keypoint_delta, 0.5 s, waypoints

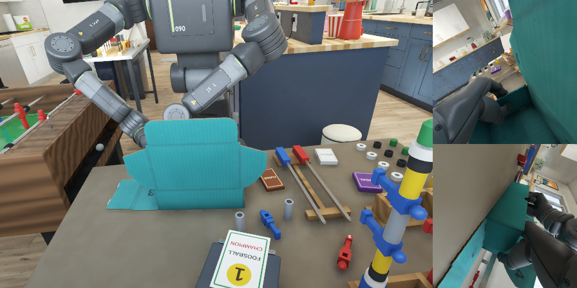R -165 393 536, -3 32 -95, 100 -1 -4, 15, tips 15 32 125, 25 69 127, 6 55 123, -10 40 66, -21 39 59. L 38 403 544, 27 93 -25, -96 29 4, 4, tips 17 -42 122, 24 -62 125, 7 -61 125, -10 -43 56, -22 -42 51. Base. Camera 450, -3 48 87, 100 5 0

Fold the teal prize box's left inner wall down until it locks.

R499504493508501501488502501t500506499i499491498m500500503r500500500l500500500 L501505500504498500495501500t500491497i498509497m499507497r500500500l501501500 B500500500
